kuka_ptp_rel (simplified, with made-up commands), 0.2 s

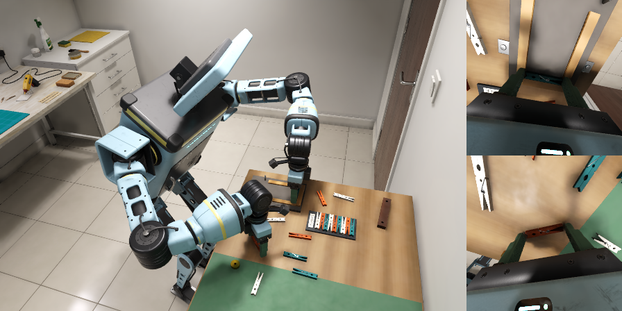R joints 114 40 -82 105 -93 95 10, 503 -180 18, -1 0 -100, 81 -58 0, 80. L joints 133 22 -104 94 -79 80 -96, 519 76 30, -1 0 -100, -25 97 0, 75. Torso joints 355. Base. Camera 858 -768 913, -46 64 -62, 84 54 -6

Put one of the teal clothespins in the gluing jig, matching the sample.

R: PTP_REL {A1 0.01, A2 0.02, A3 0.01, A4 0.05, A5 0.00, A6 0.00, A7 0.03}
R: GRIP(66.5)
L: PTP_REL {A1 0.04, A2 0.00, A3 -0.02, A4 0.10, A5 -0.07, A6 -0.02, A7 0.11}
L: GRIP(87.3)
